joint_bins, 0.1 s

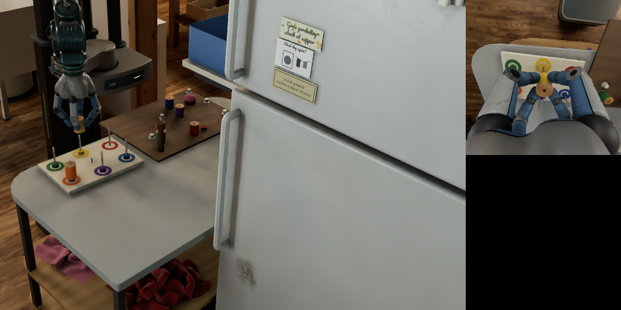R joints 66 -37 20 95 0 65 -79, 476 -343 129, 0 0 -100, 63 78 0, 26, tips 0 -21 157, 23 0 157, 0 24 157, -22 0 157. Torso joints 530. Camera 1808 -1103 988, -57 62 -54, 70 71 7

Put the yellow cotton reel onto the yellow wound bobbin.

128 128 128 129 128 127 128 18 128 128 128 128 128 128 128 128 128 128 128 128 128
